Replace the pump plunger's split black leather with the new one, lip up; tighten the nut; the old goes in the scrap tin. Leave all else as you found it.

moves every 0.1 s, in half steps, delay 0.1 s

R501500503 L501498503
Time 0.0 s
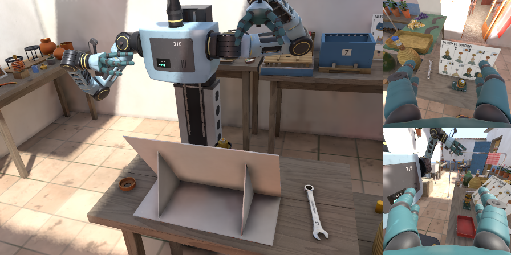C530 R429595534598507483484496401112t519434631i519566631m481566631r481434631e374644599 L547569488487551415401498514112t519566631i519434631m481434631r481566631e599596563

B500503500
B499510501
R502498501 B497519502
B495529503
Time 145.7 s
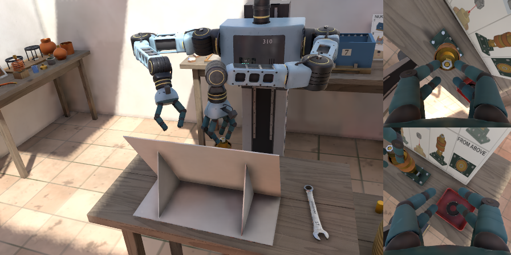C530 R472642492516582445404500472039t519472631i519528631m481527631r481473631e438594594 L512644473500600501421500439024t519520631i519480631m481480631r481519631e588597480

L494500480498344499500
L499500478498344499500
L505498477500344500500
L509498477500344500500
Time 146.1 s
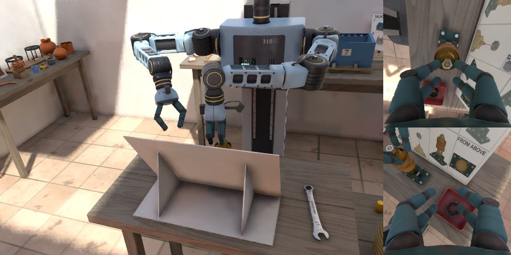C530 R472642492516582445404500472039t519472631i519528631m481527631r481473631e438594594 L510644470500600500494500400024t519520631i519480631m481480631r481519631e586597481

L515498479500344500500
L518500483498352499500
L515500490500392500500
L509500496500438500500
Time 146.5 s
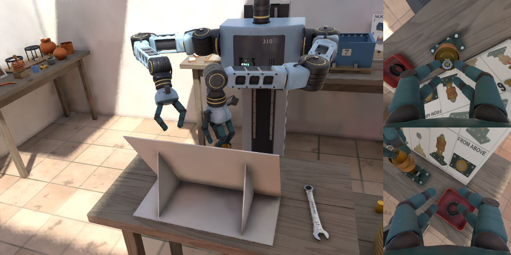C530 R472642492516582445404500472039t519472631i519528631m481527631r481473631e438594594 L512644466500600500571500430024t519520631i519480631m481480631r481519631e587598481

hold
hold
hold
hold
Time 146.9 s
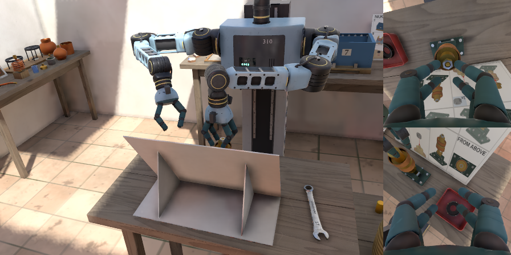C530 R472642492516582445404500472039t519472631i519528631m481527631r481473631e438594594 L513644465500600500587500451024t518520631i519480631m481480631r481519631e587598481

L502498501500504500500t500496500i500505500m500505500r500496500
L502498501500508500500
L501498503500516500500t500496500m500505500
L500498504499530502500i500504499m500504499r500497500
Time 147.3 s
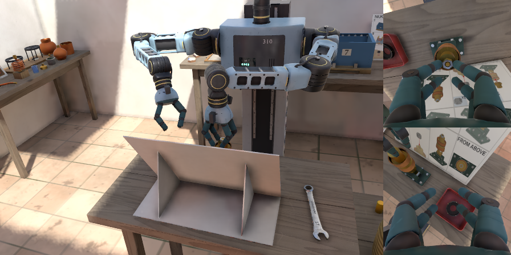C530 R472642492516582445404500472039t519472631i519528631m481527631r481473631e438594594 L513644465500600500586500449017t519517631i519484631m481484631r481516631e587598481

L495498509499566502500t500491496i500514494m500513494r500487495
L492498514499604502500t500485493i500523489m500522489r500479490
L490498520500634500500t500485493i500524488m500520490r500480490
L493498524500648500500i500523489m500513494r500487494e490500505
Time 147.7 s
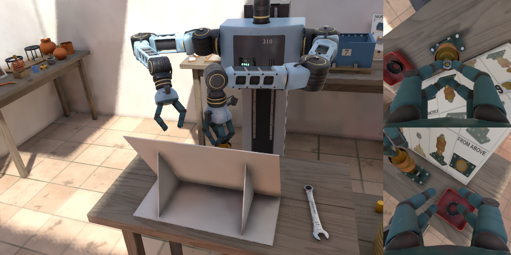C530 R472642492516582445404500472039t519472631i519528631m481527631r481473631e438594594 L511645467500600500561500421012t519514630i519486630m481495627r481506627e587598481

L498498527500652500500t500487495i500522489r500488494e493502503
L502498527500654500500i500521490m500511495r500489495
L508498526500654500500t500488496i500520491m500510495
L512498523499656502500i500519491m500509495r500490495
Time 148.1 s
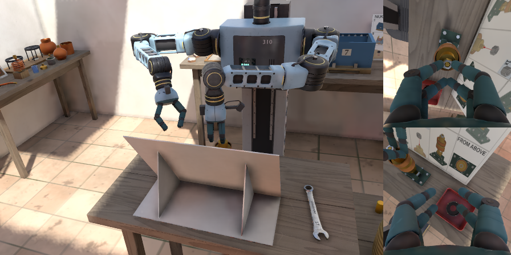C530 R472642492516582445404500472039t519472631i519528631m481527631r481473631e438594594 L510645470500600500482500402012t519515630i519487630m481495627r481506627e586597481

L518498520500656500500t500489496i500518492m500508496r500491496
L520498517500656500500i500517493m500507497r500493497
L523498512500654500500t500491497i500515494m500506498r500494498
L525498508502654501500t500492497i500514494m500505498r500495498
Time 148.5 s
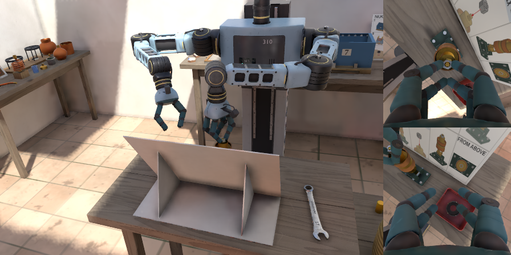C530 R472642492516582445404500472039t519472631i519528631m481527631r481473631e438594594 L513645474500600500414500449012t519514630i519486631m481495627r481507628e588597480

L527498502502654501500i500513494m500504498r500496498
L527498498502656501500t500494498i500512496m500502499r500497499
L526498492500656500500t500495498i500511496m500501499r500498499
L523498488500656500500r500499499
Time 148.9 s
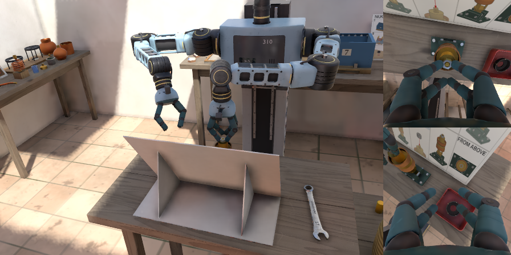C530 R472642492516582445404500472039t519472631i519528631m481527631r481473631e438594594 L517644474500600500405500531013t519515630i519486631m481494628r481507628e592596478

L519498484500654500500i500510496m500501499
L516498482502654501500i500511496
L511498478501656503500t500493498i500513495m500503499r500496499
L506498478501656503500t500492498i500515494m500505498r500495498
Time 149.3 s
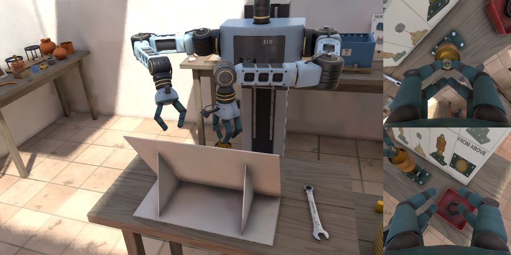C530 R472642492516582445404500472039t519472631i519528631m481527631r481473631e438594594 L519645471500600500460500592013t519515630i519486631m481494628r481507628e595596477

L500498477499656502500t500492497
L495498478499656502500t500493497i500514494m500504498r500496498
L491498480500656500500t500497499i500507498m500497501r500503501
L489498484500648500500i500507497m500498501r500502501
